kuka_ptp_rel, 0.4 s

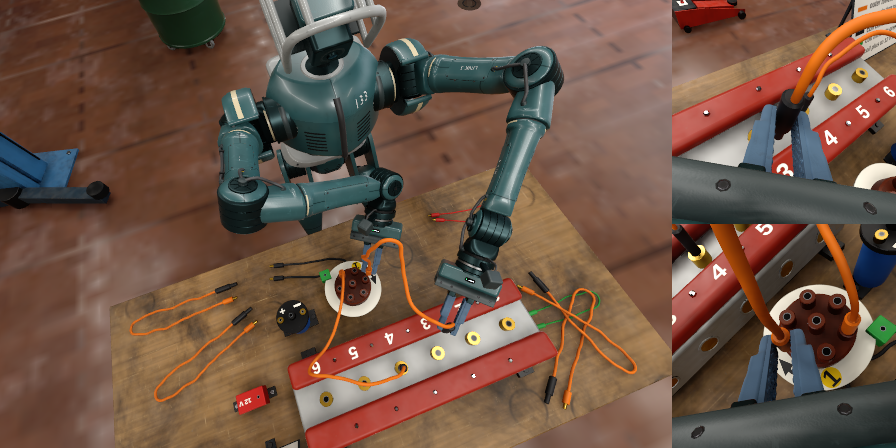R joints 112 7 -109 109 -106 98 -46, 454 -50 977, 57 -39 -72, -57 -82 -1, 14. L joints 123 24 -135 87 -49 9 173, 641 40 1043, 61 -59 -53, -70 -71 0, 15. Torso joints 344. Base. Camera 662 -157 1711, -43 9 -90, 34 94 -7

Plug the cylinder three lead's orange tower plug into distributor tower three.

R: PTP_REL {A1 -0.41, A2 1.74, A3 -1.21, A4 -0.97, A5 -1.58, A6 -1.57, A7 -2.13}
R: GRIP(0.0)
L: PTP_REL {A1 -1.95, A2 -9.98, A3 -10.05, A4 -4.72, A5 11.03, A6 -9.65, A7 -0.22}
L: GRIP(0.5)
